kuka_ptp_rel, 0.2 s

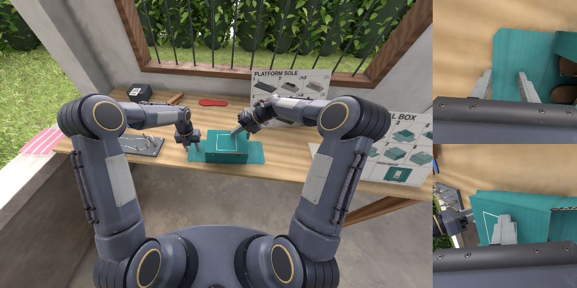R joints -1 42 -3 79 29 60 -14, 563 -86 91, 4 67 -74, -3 -74 -67, 0. L joints -8 44 2 87 -19 53 19, 523 119 15, -1 -11 -99, -4 -99 11, 44. Torso joints 405. Base. Head 0 51. Camera 48 0 634, 63 0 -77, 0 -100 0

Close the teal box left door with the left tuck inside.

R: PTP_REL {A1 -0.01, A2 -0.02, A3 0.01, A4 0.08, A5 0.01, A6 -0.06, A7 -0.02}
R: GRIP(0.1)
L: PTP_REL {A1 -0.28, A2 -0.41, A3 0.08, A4 -0.22, A5 0.13, A6 0.67, A7 0.11}
L: GRIP(42.0)
